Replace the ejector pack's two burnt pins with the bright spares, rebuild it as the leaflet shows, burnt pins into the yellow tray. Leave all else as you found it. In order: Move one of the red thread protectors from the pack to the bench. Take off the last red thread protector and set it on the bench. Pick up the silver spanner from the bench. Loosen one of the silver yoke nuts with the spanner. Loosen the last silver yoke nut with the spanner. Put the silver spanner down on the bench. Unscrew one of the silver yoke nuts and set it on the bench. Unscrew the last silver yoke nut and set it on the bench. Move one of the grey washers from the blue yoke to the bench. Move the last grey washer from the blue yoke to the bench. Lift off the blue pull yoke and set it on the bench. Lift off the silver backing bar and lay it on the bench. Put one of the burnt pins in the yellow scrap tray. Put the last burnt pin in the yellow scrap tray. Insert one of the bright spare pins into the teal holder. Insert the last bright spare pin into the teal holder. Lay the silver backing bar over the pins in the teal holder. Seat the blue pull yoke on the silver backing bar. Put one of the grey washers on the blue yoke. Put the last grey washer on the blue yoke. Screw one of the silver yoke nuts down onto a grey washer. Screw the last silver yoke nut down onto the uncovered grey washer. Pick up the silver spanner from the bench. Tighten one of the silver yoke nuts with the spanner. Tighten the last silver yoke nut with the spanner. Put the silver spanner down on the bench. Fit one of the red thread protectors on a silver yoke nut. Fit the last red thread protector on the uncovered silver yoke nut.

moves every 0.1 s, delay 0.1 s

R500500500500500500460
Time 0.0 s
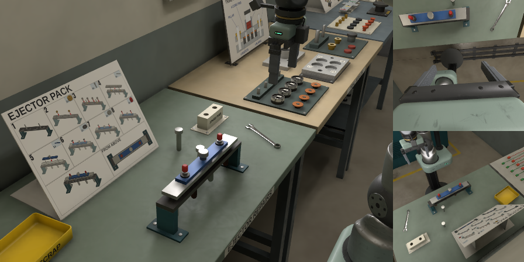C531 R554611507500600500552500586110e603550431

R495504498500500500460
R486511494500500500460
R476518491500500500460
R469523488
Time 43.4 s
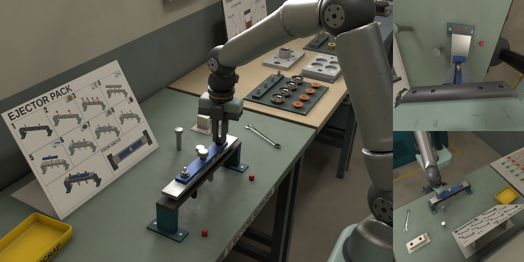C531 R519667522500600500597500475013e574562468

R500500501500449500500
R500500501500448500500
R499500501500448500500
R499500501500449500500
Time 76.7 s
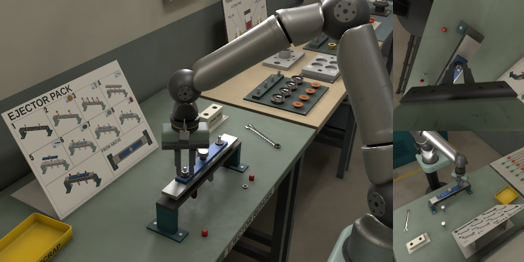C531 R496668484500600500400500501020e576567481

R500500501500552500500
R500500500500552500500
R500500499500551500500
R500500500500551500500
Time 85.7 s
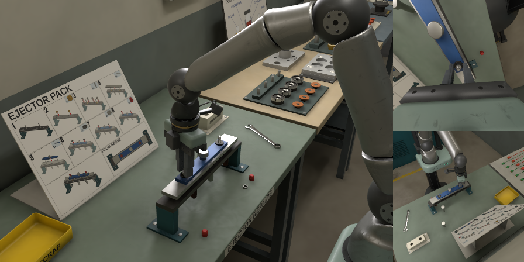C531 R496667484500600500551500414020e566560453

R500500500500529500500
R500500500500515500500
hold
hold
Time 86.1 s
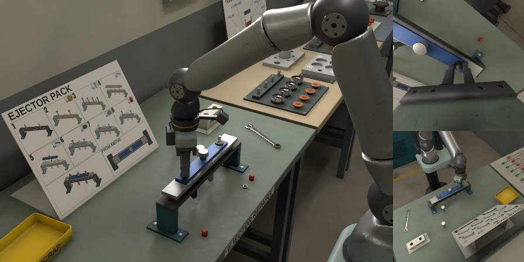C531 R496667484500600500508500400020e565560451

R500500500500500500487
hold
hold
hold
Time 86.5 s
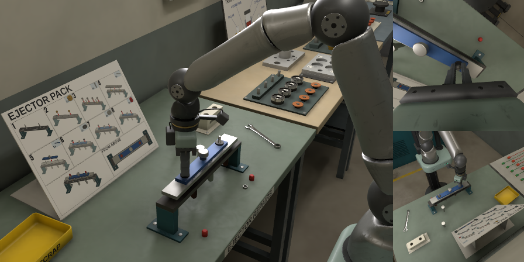C531 R496667484500600500507500400013e565560451

hold
hold
R500500500500485500500
R500500500500468500500
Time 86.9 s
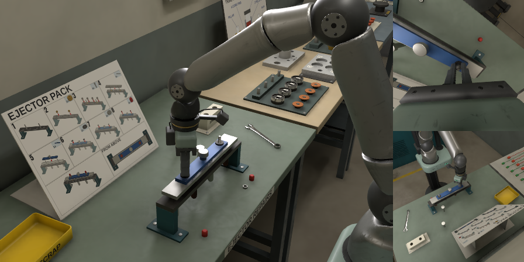C531 R496667484500600500511500401013e565560451

R500500500500457500500
R500500500500451500500
R500500500500449500500
R500500500500449500500
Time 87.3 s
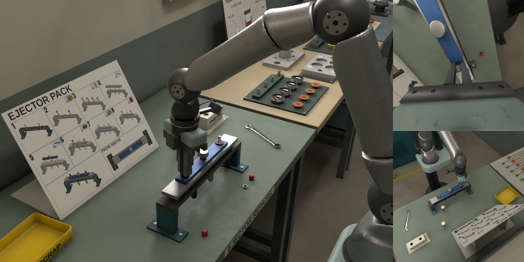C531 R496667484500600500571500429012e566560453

R500500500500449500500
R500500500500449500500e505501511
R500500500500448500500
R500500500500448500500
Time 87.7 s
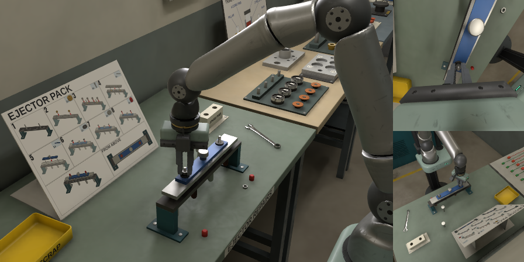C531 R496667484500600500600500500012e568560457

R500500500500449500500
R500500500500449500500
R500500500500448500500
R500500500500448500500
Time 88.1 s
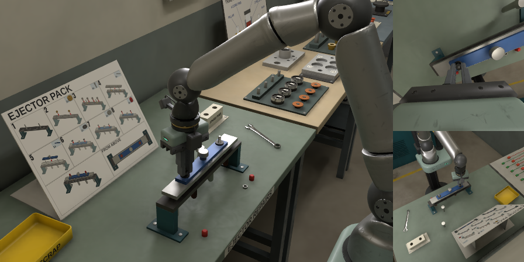C531 R496667484500600500570500571012e569561461

R500500500500449500500e505503514
R500500500500449500500
R500500500500448500500
R500501500500448500500
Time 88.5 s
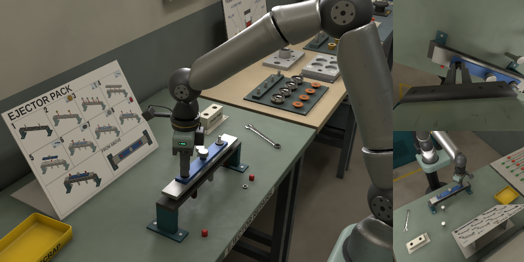C531 R496667484500600500498500600012e572562466

R500501500500449500500
R500501500500449499500
R500501500500448499500
R500501500500448500500e506507518
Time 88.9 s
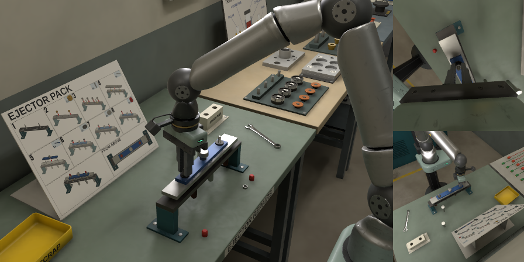C531 R496667484500600500428500569012e573563472

R500501500499449500500
R500501500499449500500
R500501500500448500500
R500501500500450500500
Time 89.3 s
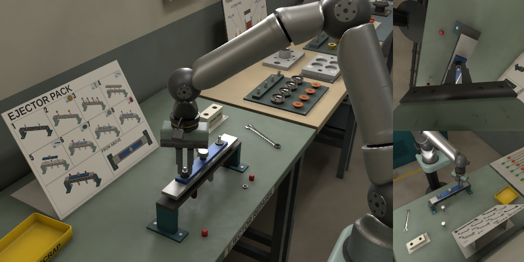C531 R496667484500600500400500496012e576566479

R500501500500460500500
R500501500500471500510
R500501500500484500508
hold
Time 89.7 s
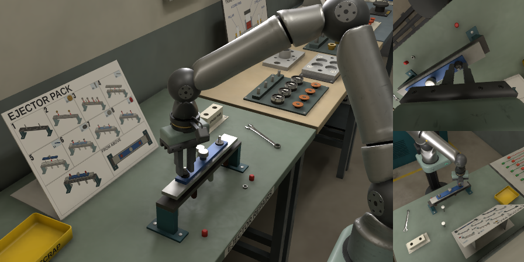C531 R496667484500600500417500445021e578570485

hold
R500500500500503500500
R500500500500516500500
R500500499500530500500e498495492
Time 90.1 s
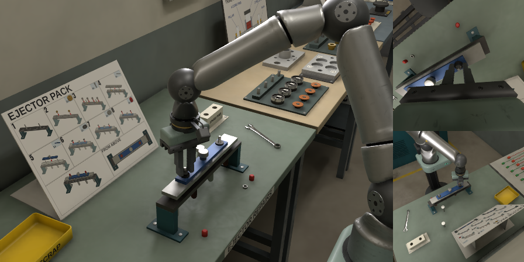C531 R496667484500600500415500448020e578570485

R500500499500542500500
R500500500500549500500
R500499500500551500500
R500499500500551500500
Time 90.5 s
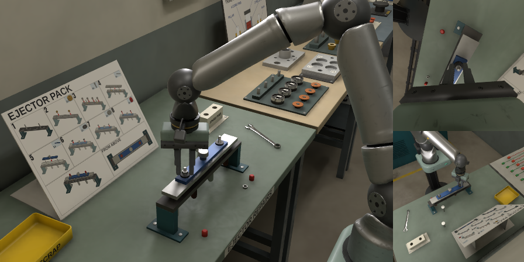C531 R496667484500600500401500511020e576567480

R500500501500551500500
R500500500500552500500
R500500500500552500500
R500500500500551500500
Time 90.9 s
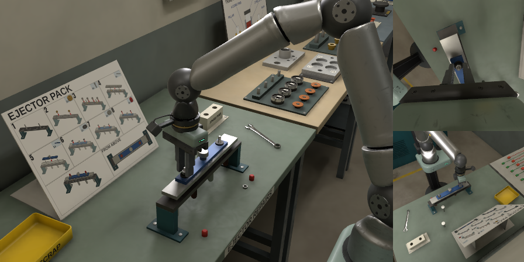C531 R496667484500600500438500579020e574563472

R500500500500551500500
R500500500500552500500e496497490
R500499500500552500500
R500500500500551500500
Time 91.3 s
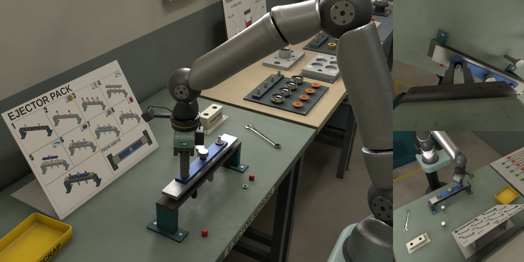C531 R496667484500600500513500599020e571562466

R500500500500551500500
R500500500500552500500
R500500500500552500500
R500500500500551500500
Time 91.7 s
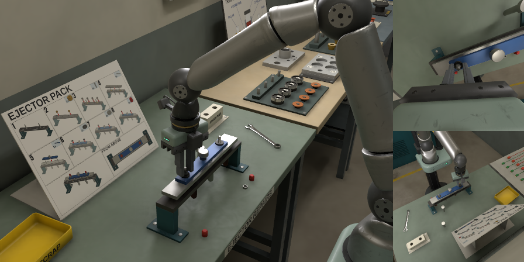C531 R496667484500600500580500560020e569561461

R500500500500551500500
R500500500500552500500
R500500500500552500500e497500494
R500500500500551500500
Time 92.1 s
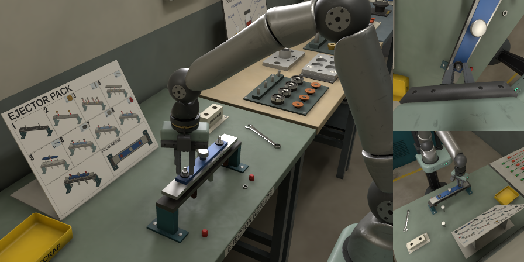C531 R496667484500600500599500486020e567560457

R500500500500551500500
R500499499500552500500
R500499500500552500500
R500500500500550500500
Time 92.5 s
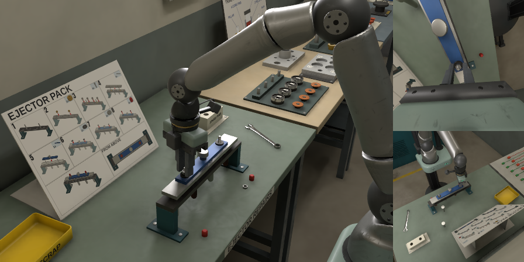C531 R496667484500600500559500419020e566560453

R500501500500540500500
R500500500500529500500
R500500500500516500500
hold
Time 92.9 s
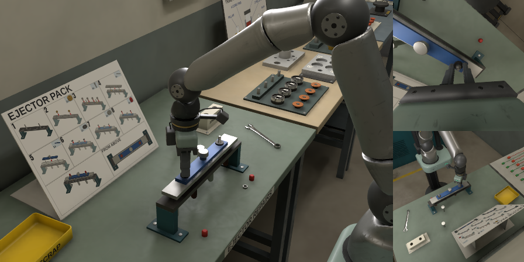C531 R496667484500600500508500400020e565560450

hold
R500500501500499500487
hold
R500500500
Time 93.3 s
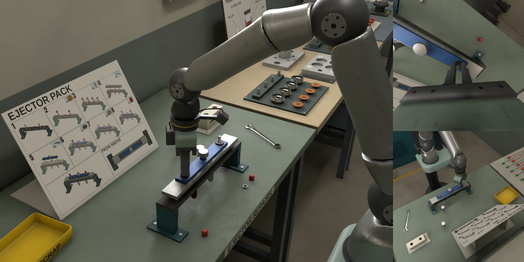C531 R496667484500600500508500400013e564560450

hold
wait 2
R500500500500485500500
R500500500500468500500
R500500500500457500500
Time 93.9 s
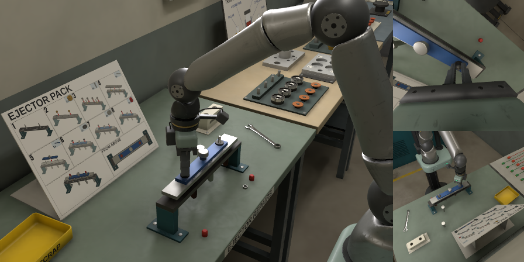C531 R496667484500600500517500401013e565560451

R500500500500452500500e505501511
R500500500500450500500
R500500500500449500500
R500500500500448500500
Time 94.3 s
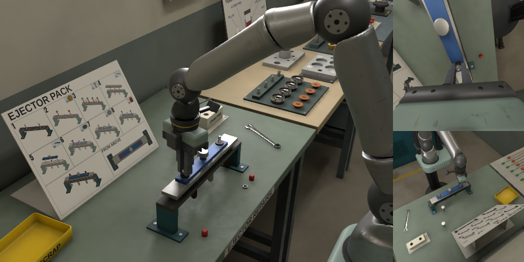C531 R496667484500600500577500436013e567560454

R500500500500448500500
R500500500500449500500
R500500500500449500500
R500500500500448500500
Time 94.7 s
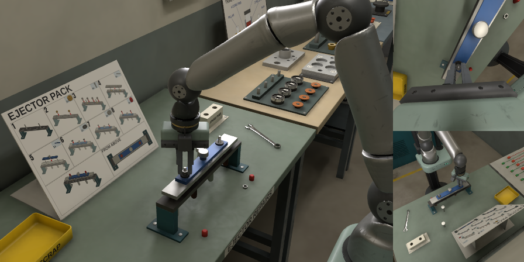C531 R496667484500600500599500510013e568560458

R500500500500448500500
R500500500500449499500e504502513
R500500500500449500500
R500500500500448500500
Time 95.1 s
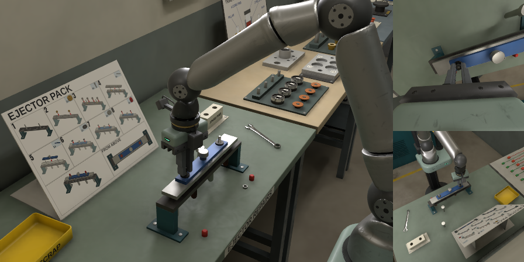C531 R496667484500600500563500578013e570561462

R500500500500448500500
R500500500500448500500
R500500500500449500500
R500500500500449500500
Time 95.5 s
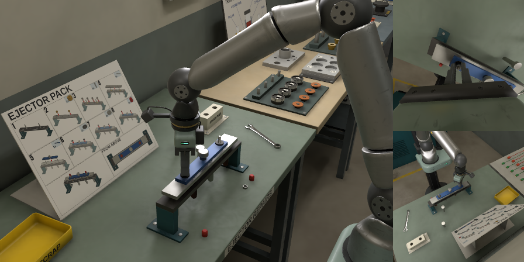C531 R496667484500600500488500599012e572562467

R500500500500448500500e506506516
R500500500500448500500
R500500500500449500500
R500500500500449500500
